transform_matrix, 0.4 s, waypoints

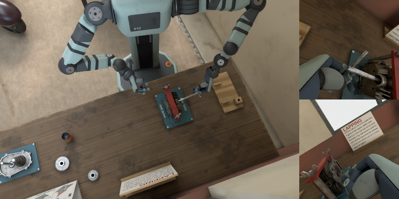R 378 -14 101, 28 95 -17, 96 -29 -1, 0, tips 17 37 67, 15 40 104, 5 37 62, -8 34 55. L 430 204 115, 18 -94 -29, -61 -34 72, 0, tips 13 -51 97, 19 -37 103, 3 -27 96, -9 -36 46. Base. Camera 834 -45 1335, -31 2 -95, 13 99 -2
right matrix: 0.062 0.958 0.280 0.378 0.159 -0.286 0.945 -0.014 0.985 -0.014 -0.170 0.101; gripper: 0.000; thumb: 0.017 0.037 0.067; index: 0.015 0.040 0.104; middle: 0.005 0.037 0.062; ring: -0.008 0.034 0.055
left matrix: 0.773 -0.608 0.179 0.430 -0.046 -0.336 -0.941 0.204 0.632 0.719 -0.288 0.115; gripper: 0.000; thumb: 0.013 -0.051 0.097; index: 0.019 -0.037 0.103; middle: 0.003 -0.027 0.096; ring: -0.009 -0.036 0.046
base: 0.000 0.000 0.000

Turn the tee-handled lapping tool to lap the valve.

right thumb: 0.018 0.037 0.068
left matrix: 0.083 -0.977 0.196 0.445 -0.281 -0.211 -0.936 0.216 0.956 0.022 -0.292 0.109; thumb: 0.019 -0.074 0.078; index: 0.014 -0.021 0.093; middle: 0.003 -0.022 0.092; ring: -0.009 -0.036 0.047
